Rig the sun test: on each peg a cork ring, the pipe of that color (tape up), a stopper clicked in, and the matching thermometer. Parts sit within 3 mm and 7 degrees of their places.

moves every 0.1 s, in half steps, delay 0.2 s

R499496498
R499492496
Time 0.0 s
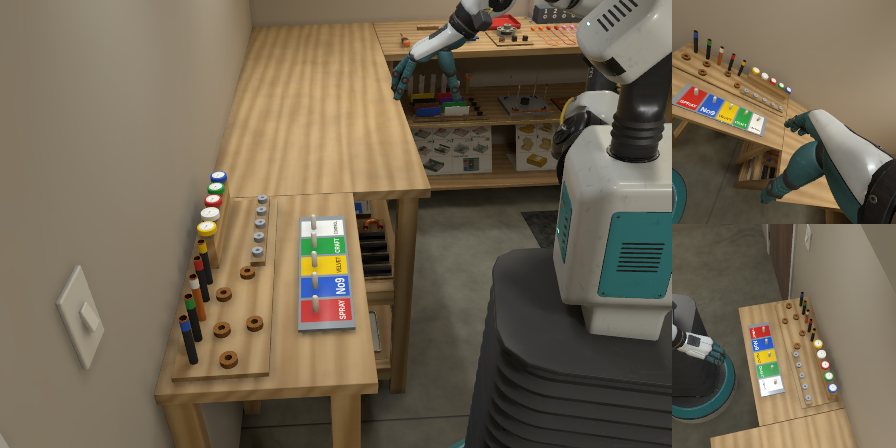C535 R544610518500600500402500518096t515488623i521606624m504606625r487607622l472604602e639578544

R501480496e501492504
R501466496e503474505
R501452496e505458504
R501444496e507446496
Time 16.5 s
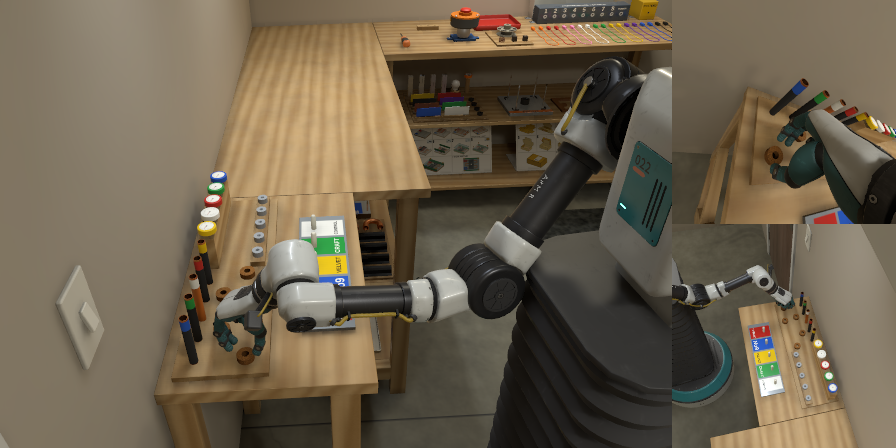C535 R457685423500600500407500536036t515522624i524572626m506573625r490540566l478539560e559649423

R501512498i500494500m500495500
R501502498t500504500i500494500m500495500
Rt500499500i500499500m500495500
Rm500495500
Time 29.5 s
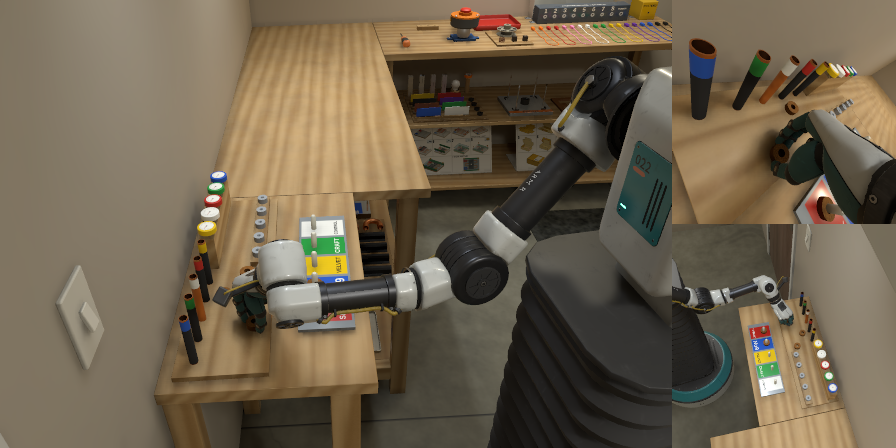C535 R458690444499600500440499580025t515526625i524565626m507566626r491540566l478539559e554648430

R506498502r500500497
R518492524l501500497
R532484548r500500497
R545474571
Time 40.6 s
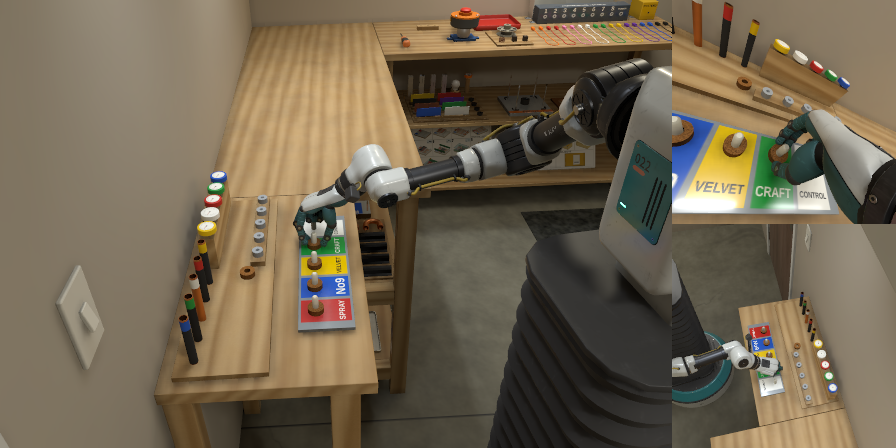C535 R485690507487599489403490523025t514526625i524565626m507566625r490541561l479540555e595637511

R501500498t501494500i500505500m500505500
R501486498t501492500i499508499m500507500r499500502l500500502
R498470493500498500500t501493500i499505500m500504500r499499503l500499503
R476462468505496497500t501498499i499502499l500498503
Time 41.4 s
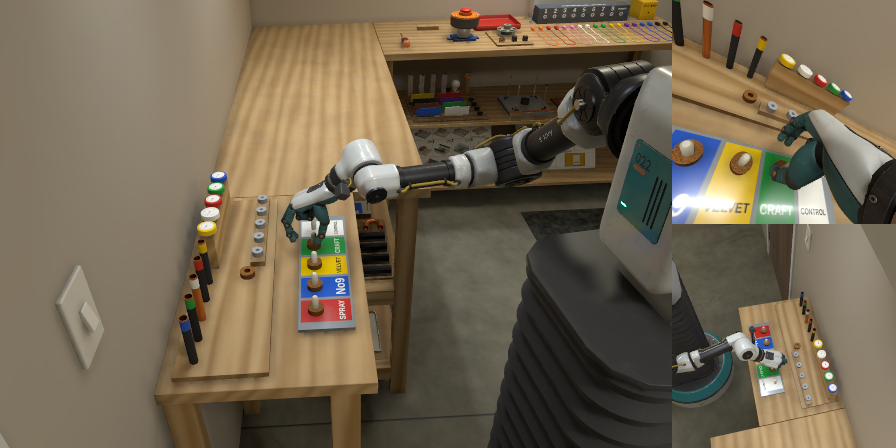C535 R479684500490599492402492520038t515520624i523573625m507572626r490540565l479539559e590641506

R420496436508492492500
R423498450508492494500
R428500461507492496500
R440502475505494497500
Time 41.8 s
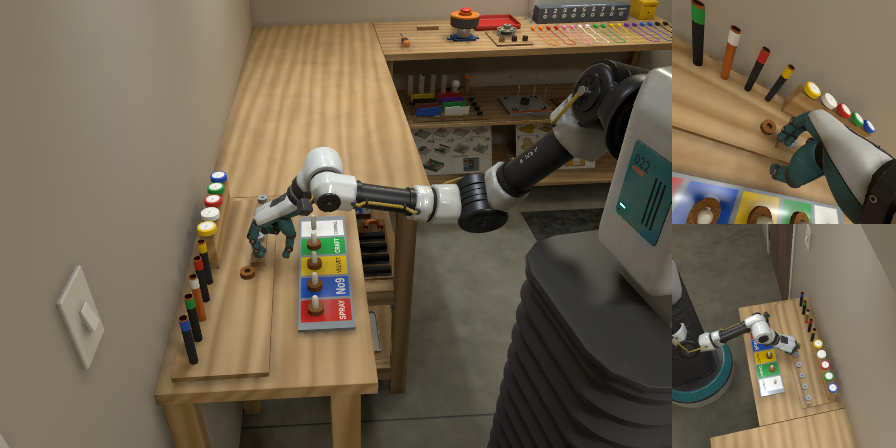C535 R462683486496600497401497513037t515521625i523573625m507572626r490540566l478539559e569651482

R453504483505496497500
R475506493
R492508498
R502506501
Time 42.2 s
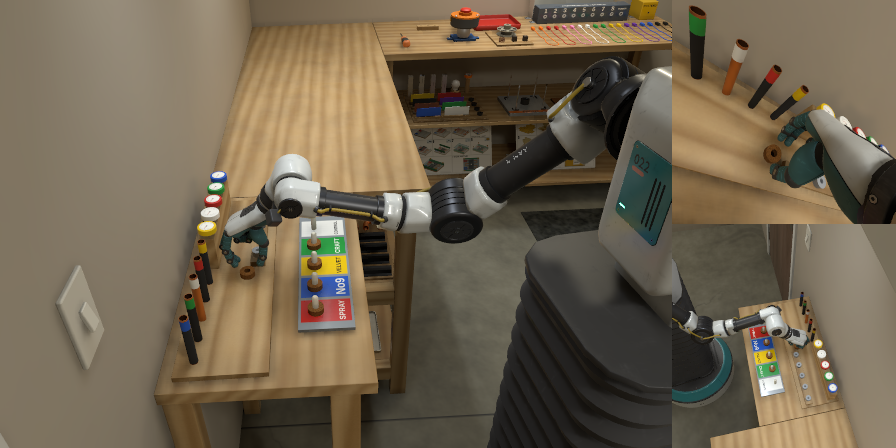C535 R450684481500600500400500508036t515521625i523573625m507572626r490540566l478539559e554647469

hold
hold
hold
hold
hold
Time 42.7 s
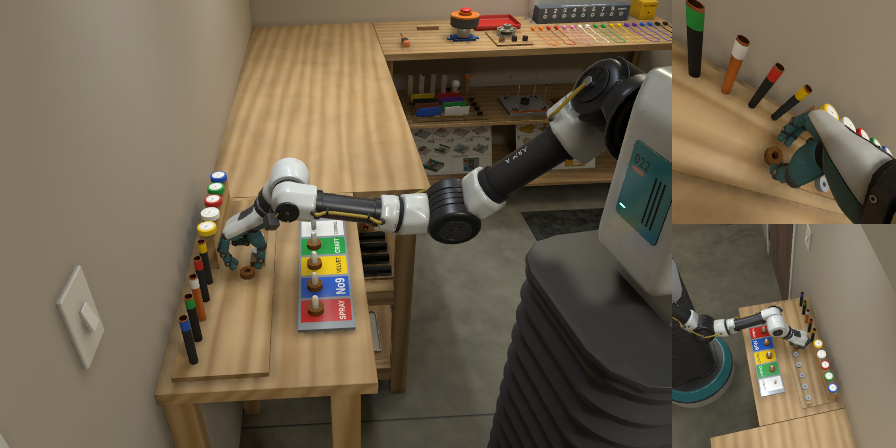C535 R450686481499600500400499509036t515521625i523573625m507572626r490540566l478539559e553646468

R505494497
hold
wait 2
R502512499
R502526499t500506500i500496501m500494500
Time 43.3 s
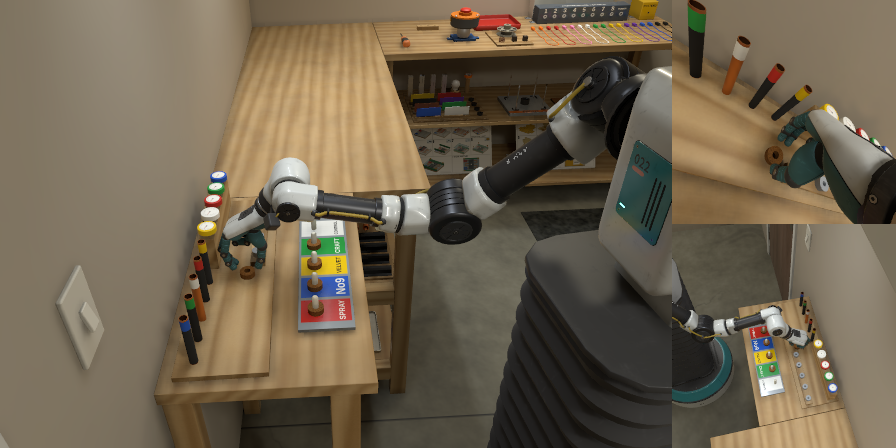C535 R450685481499600500400499509036t515521625i523573625m507572626r490540566l478539559e553646468

R504526499
R502510499i500495500m500494500
R502502499t500505500i500493500m500494500
Rt500500499i500493499m500499499
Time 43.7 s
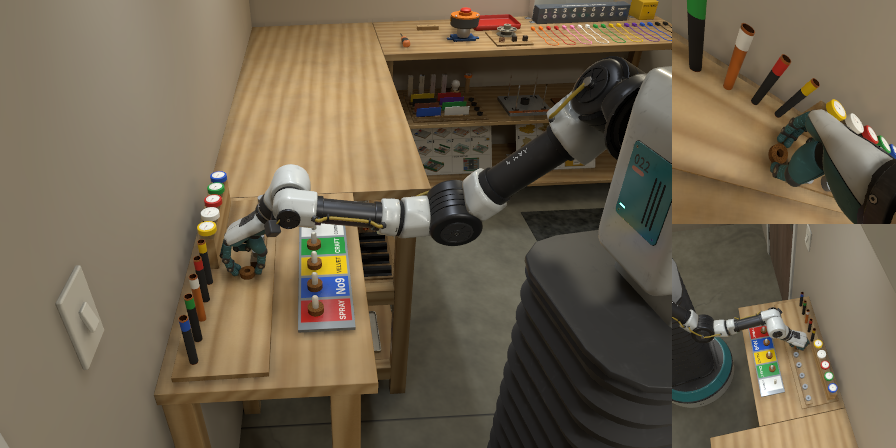C535 R450690481499600500400499509029t515525625i523570626m507568626r490540566l478539559e553647467

Ri500496499
Rt500506499i500498499m499497499r500500499
R505494497i500499499r500500497l501501498
R518474501
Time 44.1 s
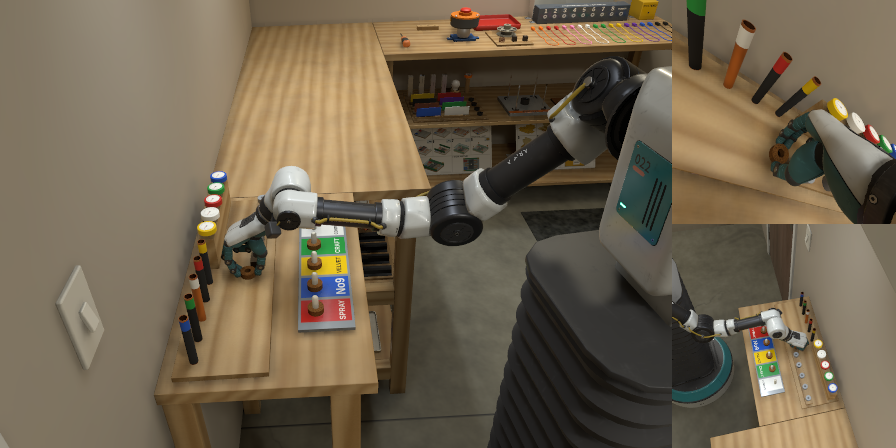C535 R450690481499600500400499509026t515525624i524565626m507567625r490540566l478539559e553647467

R535452508t501506499m500497499r500500497l501500497
R552434521r500501498l500500498
R561428534
R565438551
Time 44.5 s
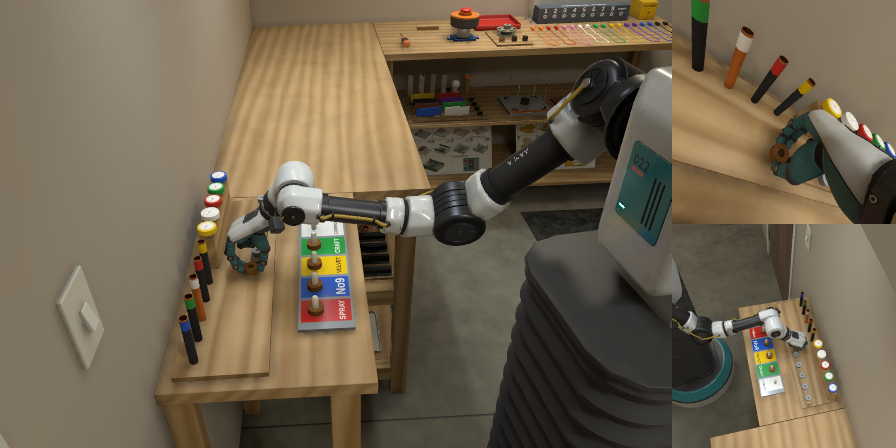C535 R453686482499600500400499509025t515526625i524566625m506566626r490540563l479540557e557648470

R563454565
R560472577
R554486583
R551498587
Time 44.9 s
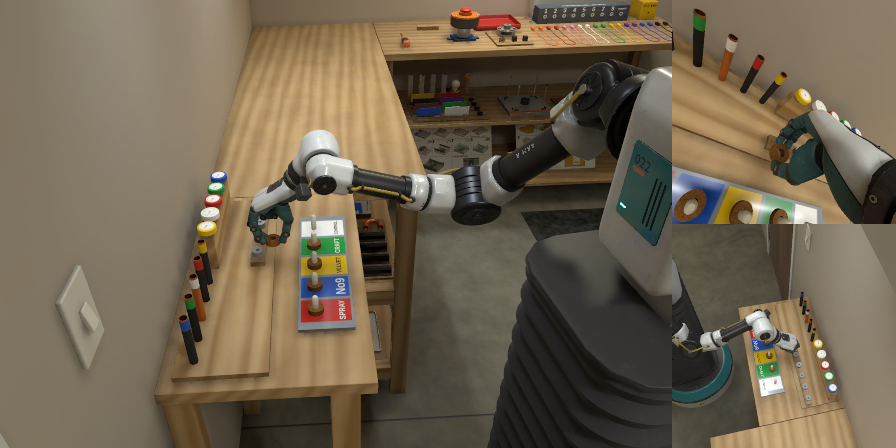C535 R466674492499600501400499509025t515526625i524566625m506566626r490541562l479540556e568647487

R548508588
R542512580
R538514571499500502500
R533512555
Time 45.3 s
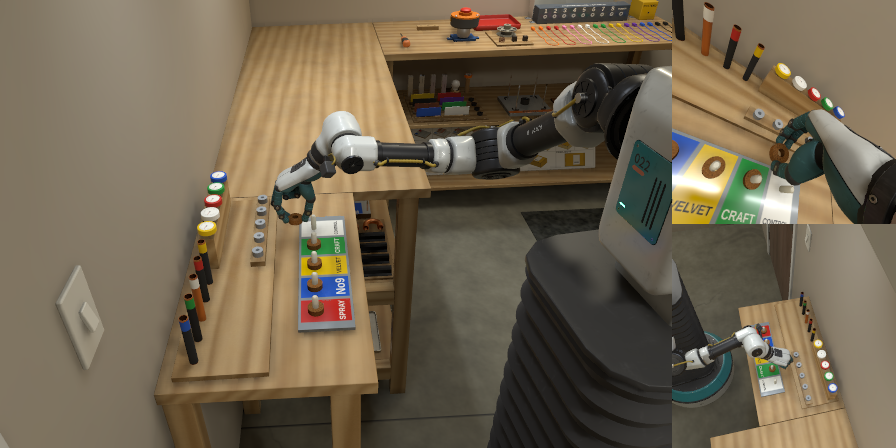C535 R476674510499600500400499508025t515526625i524566625m506566626r490541562l479540556e581635509

R527510539
R515510521
R507512506
R502508499
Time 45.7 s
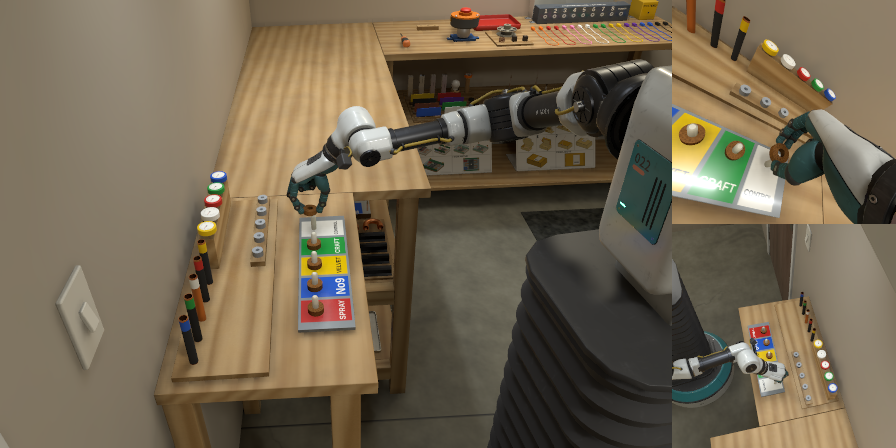C535 R483677522498600500400498508025t515526625i524566625m506566626r490541562l479540556e589622520

hold
hold
hold
R502502501t499505499m500496499r500500499l500500499
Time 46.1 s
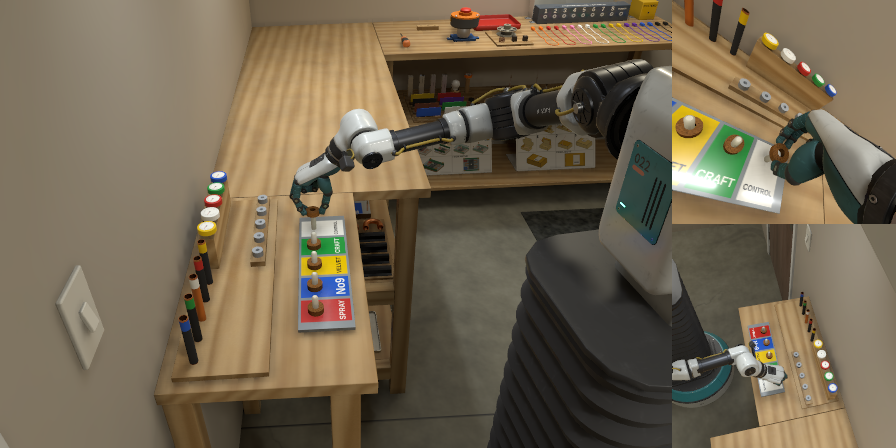C535 R484679523498600500400498508025t515526625i524566625m506566626r490541562l479540556e589622520

R502508501
R502512501
R501518498
R501530498
R501542498
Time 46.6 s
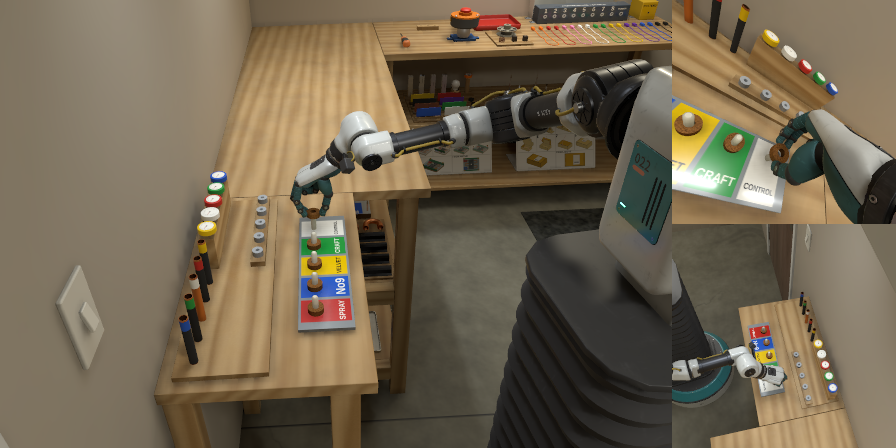C535 R484681523498600500400498509025t515526625i524566625m506566626r490541561l478540555e589624519

R501536498
R501520498
R501506498
hold
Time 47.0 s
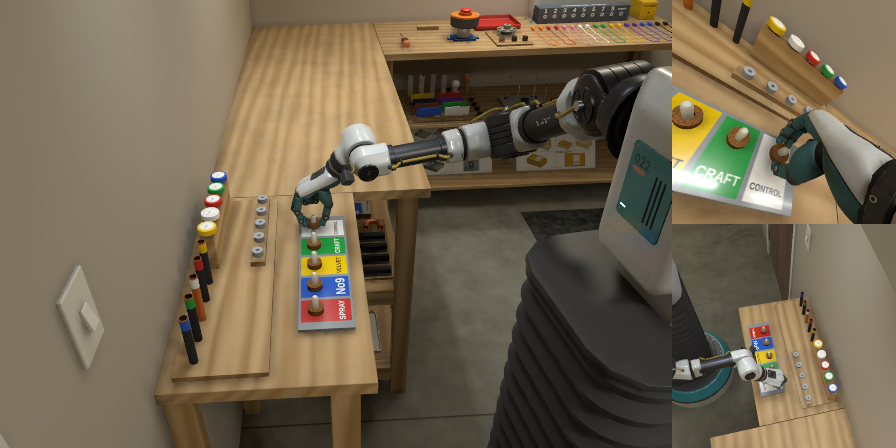C535 R484689523499600500400499509025t515526625i524566625m506566626r490541561l478540555e589631514

hold
R502500499t500504499m500497499
R502502499t500501500i500499500m500499500
Rt500499500i500501500m500501500
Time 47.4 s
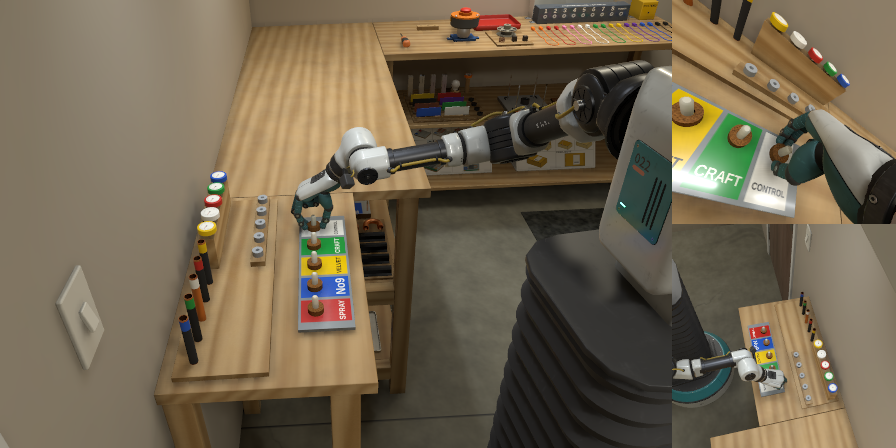C535 R484690523498600500400498508025t515526625i524566625m506566626r490541561l478540555e588632513

R501496498t500497500i500503500m500503500
R501464498t500494500i500505500m500505500
R499424496t500502500i499500500m500498499r500500505l501499505
R484402477t501508499i499496500m500495499r500500504l501499504
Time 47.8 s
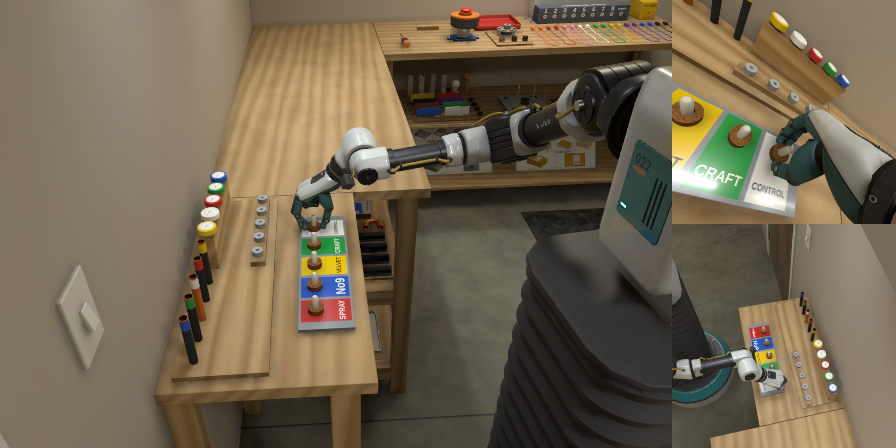C535 R484690523498600500400498508027t515525625i524567625m506568626r490541561l478540555e588632513

R467408454r500500501l500500501
R448426432t500503500i500499500m500499500r500500502l500500501
R437444420i501499500
R426458413m500501500
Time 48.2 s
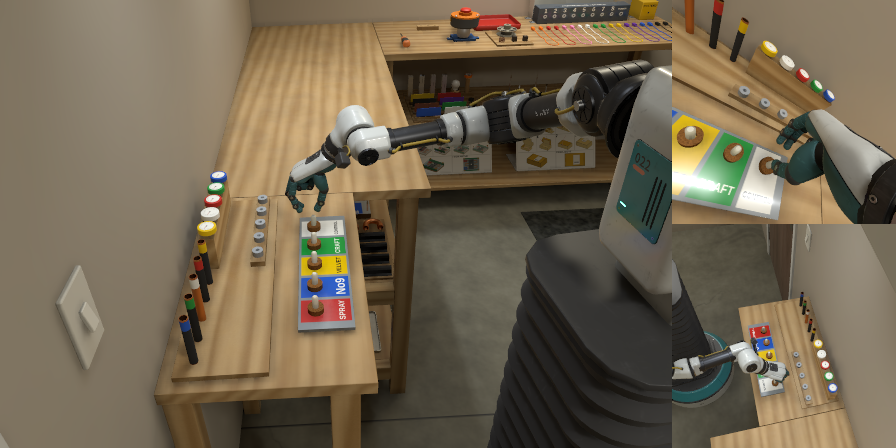C535 R480674520498600500400498509021t516529624i523566625m506565625r490541564l479539559e586624518

R425464411501500498500
R428472409
R428474409
R427478411
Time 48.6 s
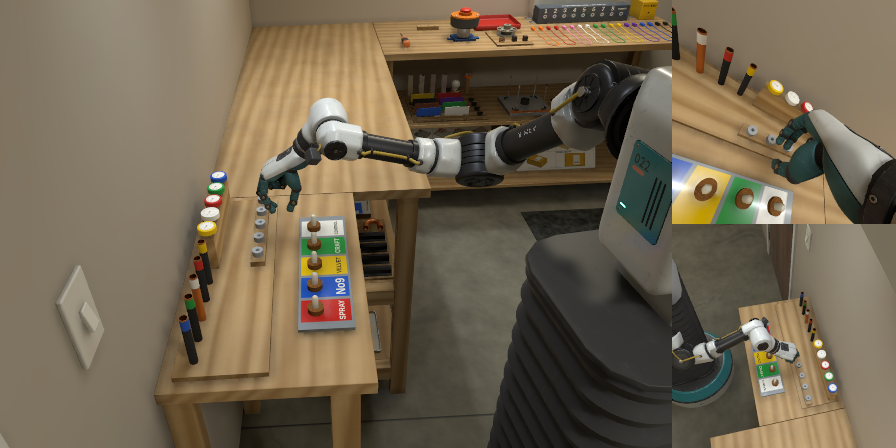C535 R466665503499600500400499509022t515529625i524565625m506566625r490540566l479539559e568639498

R427480411
R428486409
R429488410
R436492416
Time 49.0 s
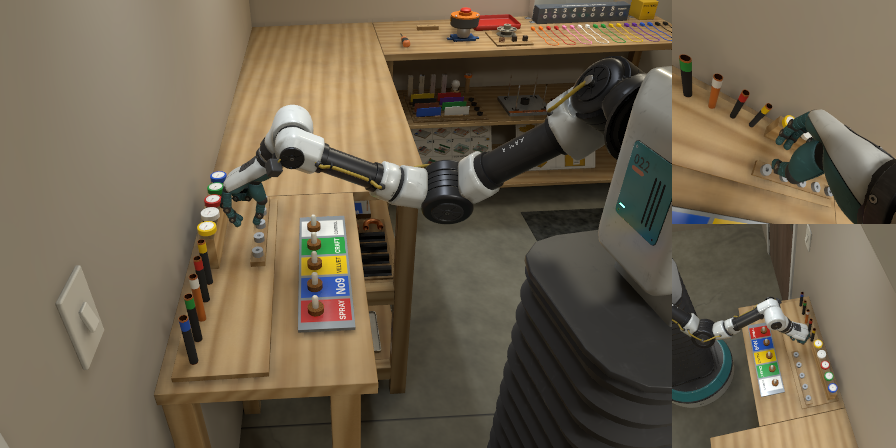C535 R451661485500600500400500509022t515529625i524565625m506566625r490540566l479539559e549641474

R442494426
R454498442
R467500455
R484506477
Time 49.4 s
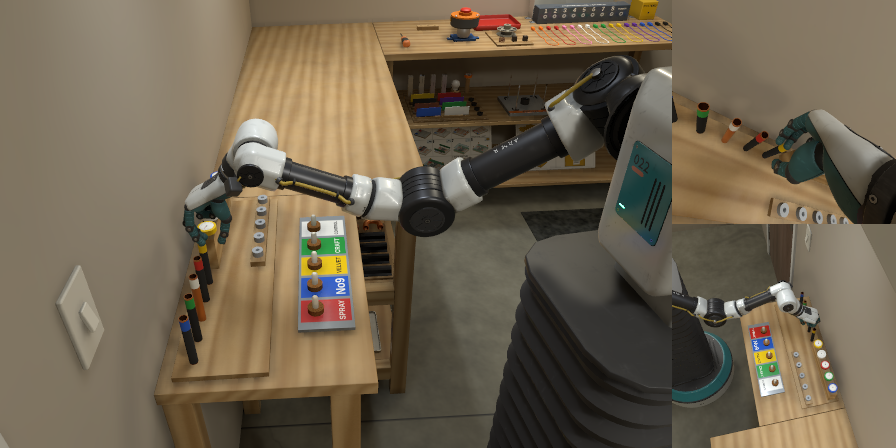C535 R436660468500600500400500509022t515529625i524565625m506566625r490540566l479539559e537633456

R494510490
hold
hold
hold
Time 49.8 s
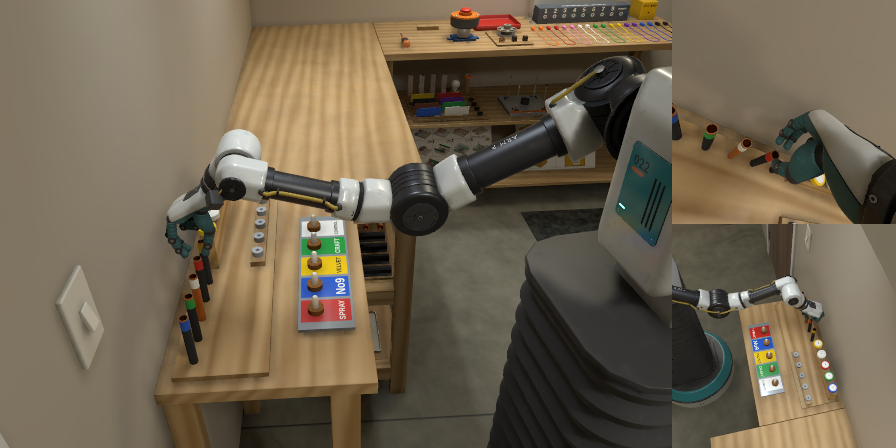C535 R431662462499600500400499509022t515529625i524565625m506566625r490540566l479539559e534628451

R502518499
R502536499t500506500i500495500m500495500
R504536499
R502514499t500506500i500495500m500495500
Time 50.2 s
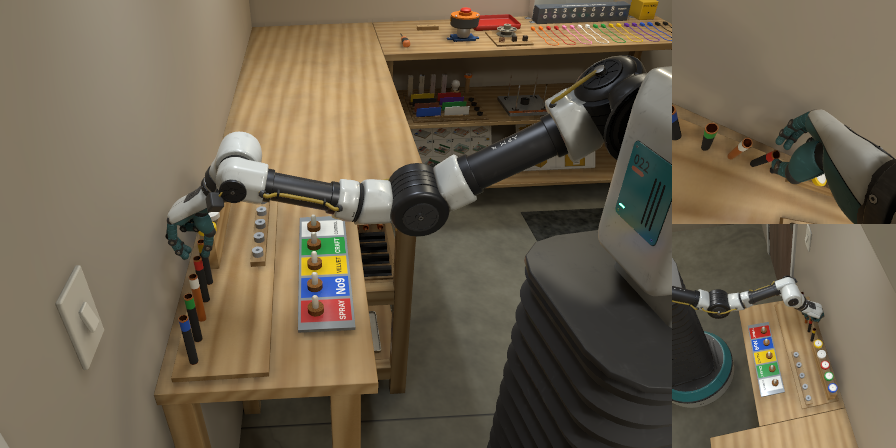C535 R431663462499600500400499509022t515529625i524565625m506566625r490540566l479539559e534629451

Rt500502500
R503498497t500505498i499497499m500498499r500500499
Rt501509497i499496498m500496498r500500497l500501498
Rt501510496i499495498l501500497
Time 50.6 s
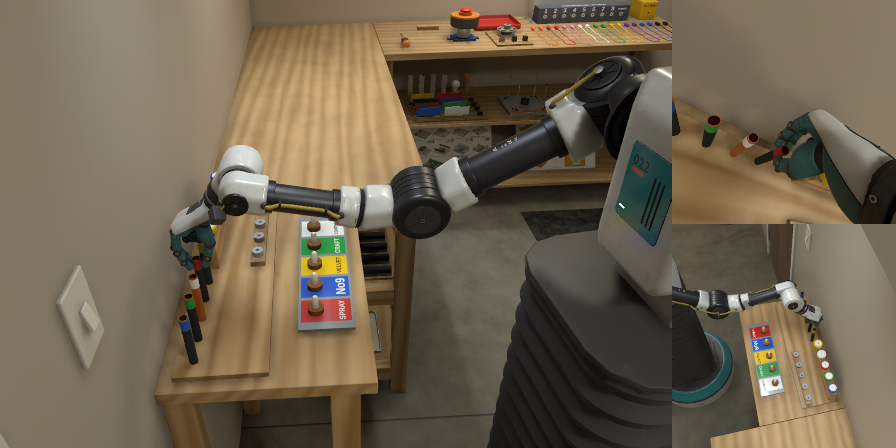C535 R431669462499600500400499509011t515534625i524560626m506560625r490540566l479539559e535630451

R502490499r500500497l501501497
R502458499t501508498r500500497l501501497
R509426498
R535418495r500500497l500500498
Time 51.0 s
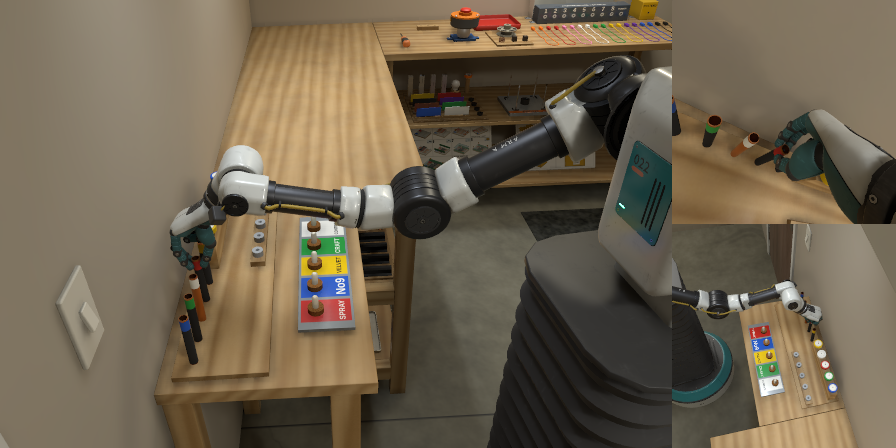C535 R431668462499600500400499509008t515536623i524559625m506560625r490540563l479539557e535630451

R565434489r500500497l500500498
R591454486
R604468483r500501497l500501498
R613482483
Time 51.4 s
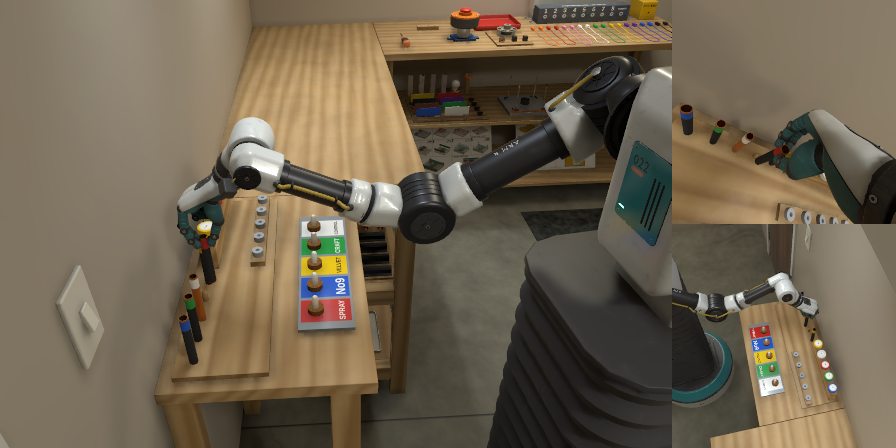C535 R439654461498600500400498509008t515536624i524559625m506560625r491540559l479540554e537633452

R613490483
R613500482r499501499l500501499
R613506482
R604512483
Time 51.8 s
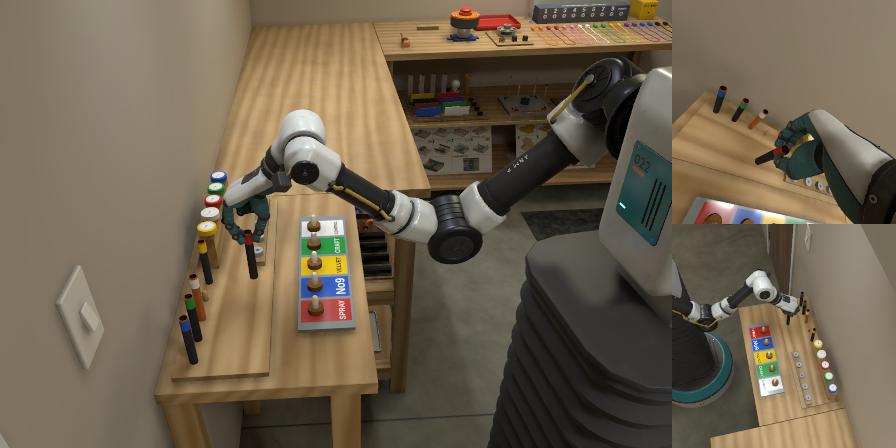C535 R462651458498600500400498509008t515536624i524559625m506560625r491541557l479541552e550647454

R594516484r500501499l500500499
R577518486
R559518489
R533518493500500500500
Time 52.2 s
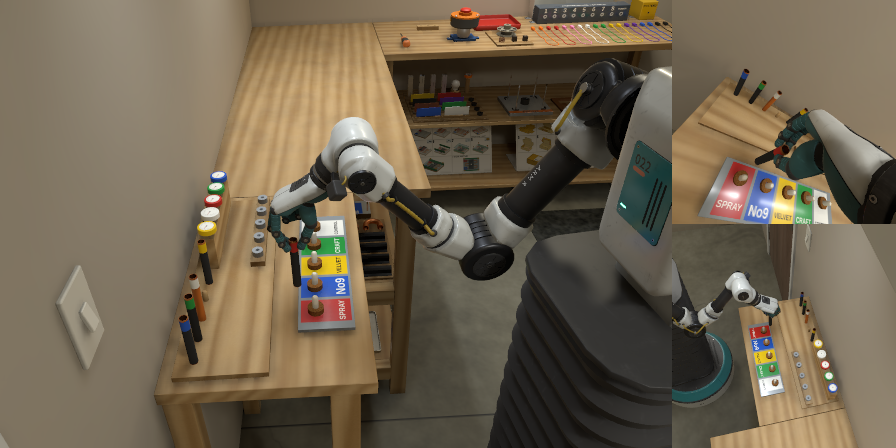C535 R482654455498600500400498509008t515536624i524559625m506560625r490542556l478542551e565657455

R514518495
hold
R501502498
hold
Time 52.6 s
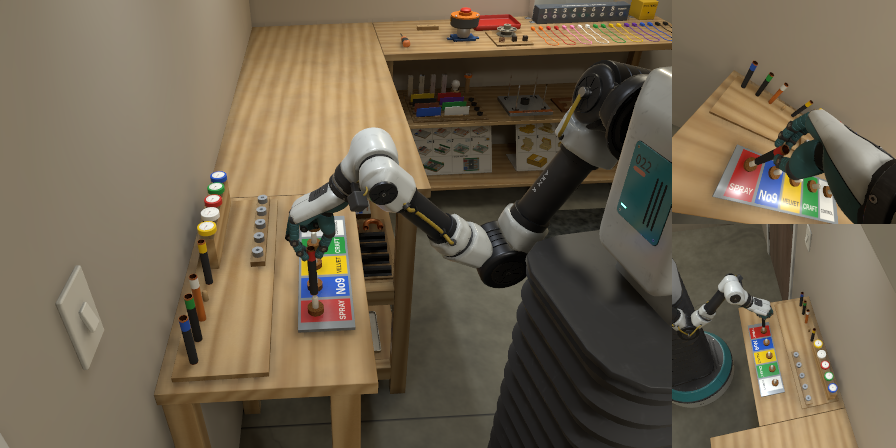C535 R488658454498600500400498509008t515536624i524559625m506560625r490543556l478542551e573661454

hold
R505498497
R507500498
R507502498
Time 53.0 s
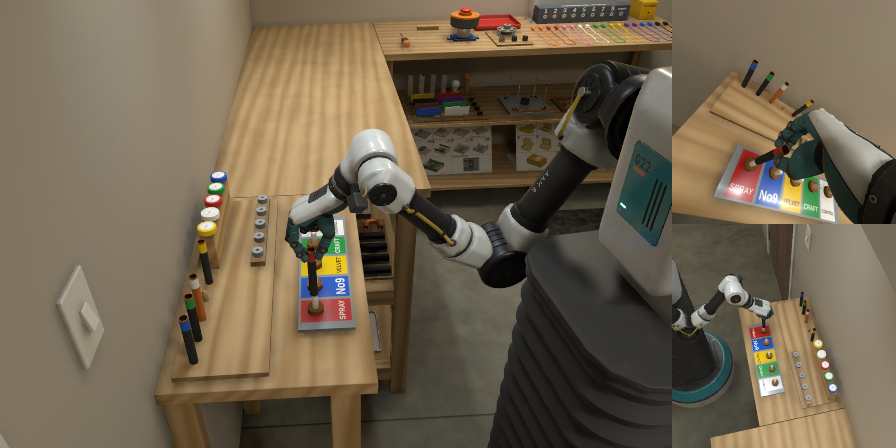C535 R487658454498600500400498509008t515536624i524559625m506560625r490543556l478542551e573661454

R502504499
R501510498
R501516498
R503520497
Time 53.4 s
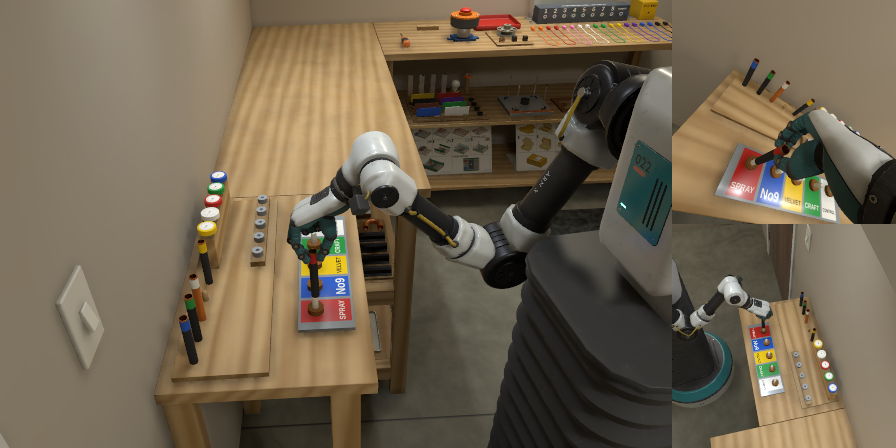C535 R488659454498600500400498509008t515536624i524559625m506560625r490543556l478542551e574661454

R503522497
R502518499
R501514498
hold
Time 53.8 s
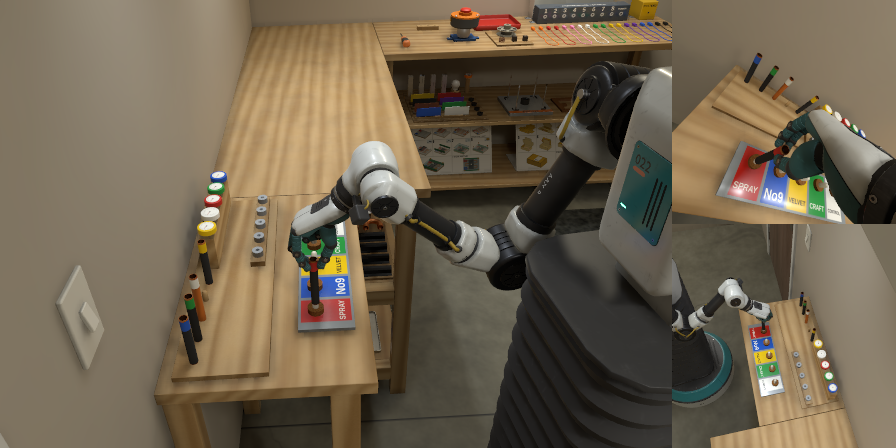C535 R488664453498600500400498509008t515536624i524559625m506560625r490543556l478542551e577662454

hold
hold
R501500498t500506498i499496499
R501502498t500502500i500499500m500499500
R502502499501500498500t500499500i500501500m500501500
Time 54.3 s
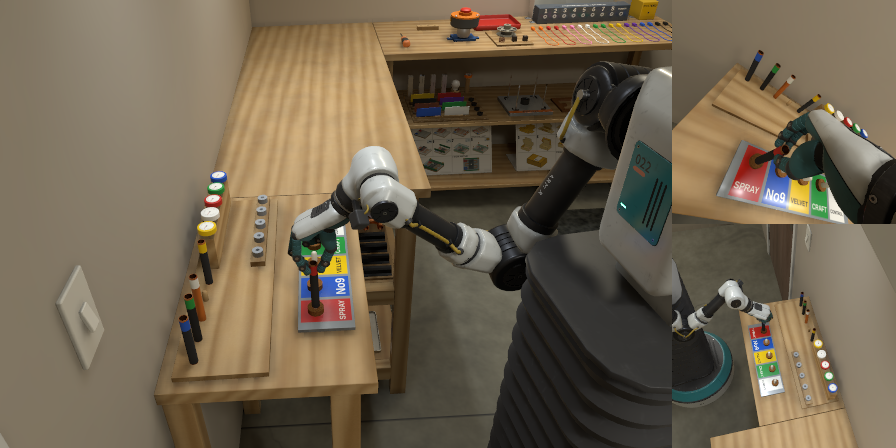C535 R488666453498600500400498509008t515536624i524559625m506560625r490543556l478542551e578663454

R502496499t500497500i500503500m500503500
R501474498t500495500i500505500m500505500
R493450494t500496500
R463442475t500496500i500502500m500502500r500499502l500499502
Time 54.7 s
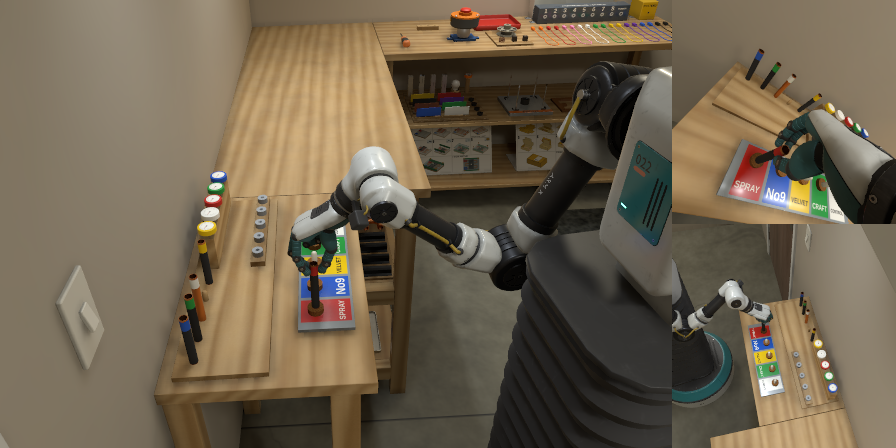C535 R488666454499600500400499509013t515534624i524561625m506562625r490543556l478542551e578663454

R428454453t500497500i500501500m500501500r500499504l500499503
R405470438r500497505l501497504
R397484436r500499506l501499505
R397494436
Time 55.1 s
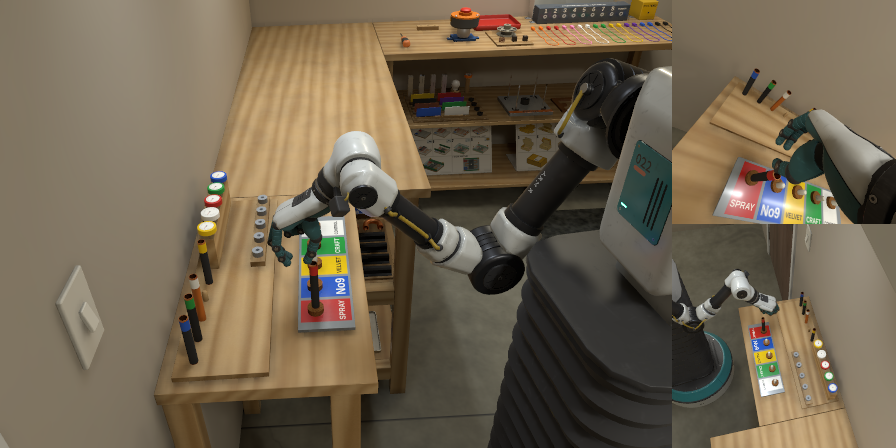C535 R478656448499600500400499509020t515529624i524564625m506565625r490542559l478541553e567658447

R401502439r500500504l500500503
R403508440
R404510440r500500502l500500502
R410512444
